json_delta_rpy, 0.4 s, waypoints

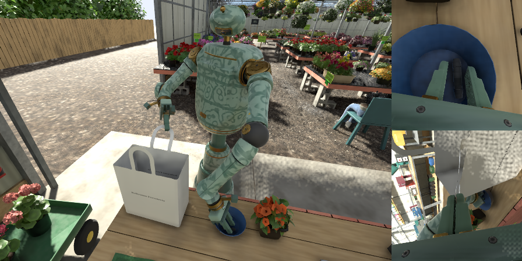R 424 117 359, 31 79 -53, -8 -53 -85, 1. L 321 485 25, -29 50 -82, 86 52 1, 27. Camera 702 766 777, -47 -71 -52, -84 54 3

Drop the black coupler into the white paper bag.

{"right": {"position": {"x": -0.2, "y": 0.1, "z": 0.0}}, "left": {"position": {"x": -0.8, "y": 1.2, "z": -4.6}, "rotation": {"roll": 0.0, "pitch": -0.2, "yaw": -0.1}}}
